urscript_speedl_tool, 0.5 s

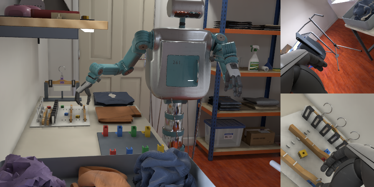R -325 468 1831, 15 99 3, -97 15 -20, 24, tips 15 27 124, 24 66 125, 7 66 125. L 448 282 1443, 0 100 0, -15 0 99, 96, tips 15 12 123, 21 -106 124, 4 -106 125. Base. Camera 548, 1 21 98, 100 -4 0

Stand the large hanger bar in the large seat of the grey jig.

speedl(in_tool([-0.003, 0.013, 0.071, 0.00, 0.02, 0.00]), a=5) # right
rq_move(192) # right
set_thumb([0.000, 0.000, 0.000]) # right
set_index([0.000, 0.000, 0.000]) # right
set_middle([0.000, 0.000, 0.000]) # right
speedl(in_tool([0.000, 0.000, 0.000, 0.00, 0.00, 0.00]), a=5) # left
rq_move(0) # left
set_thumb([0.000, 0.000, 0.000]) # left
set_index([0.000, 0.000, 0.000]) # left
set_middle([0.000, 0.000, 0.000]) # left
set_base([0.000, 0.000, 0.000])
